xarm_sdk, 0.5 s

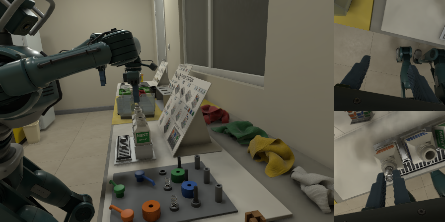R 448 24 201, 1 0 -100, -33 -94 0, 14. L 344 286 252, 1 0 -100, -18 -98 0, 65. Base. Camera 241 -903 392, 33 91 -26, 93 -36 -5
right.set_servo_cartesian([447.8, 23.6, 200.7, -179.8, -0.3, -19.2])
right.set_gripper_position(105)
left.set_servo_cartesian([343.7, 286.4, 252.1, 179.9, -0.4, -10.1])
left.set_gripper_position(503)
base.move(0.0, 0.0, 0.0)

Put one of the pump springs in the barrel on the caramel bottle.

right.set_servo_cartesian([447.1, 23.8, 185.3, -179.8, -0.3, -19.2])
right.set_gripper_position(90)
left.set_servo_cartesian([343.8, 286.4, 252.1, 179.9, -0.3, -10.1])
